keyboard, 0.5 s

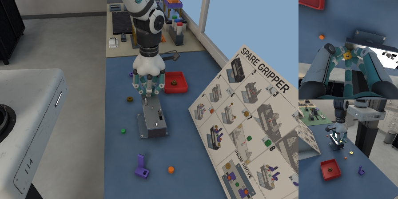R -1 450 589, 0 100 0, -55 0 -84, 18, tips 0 -19 146, 16 3 145, 5 14 146, -9 13 146, -15 -11 146. Camera 548, 0 64 77, 100 0 0

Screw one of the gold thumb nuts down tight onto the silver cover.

> d1 r1 w1 q3 z2 thumb -1 -14 7 index 19 2 10 middle 5 17 9 ring -1 18 8 little -18 -10 10
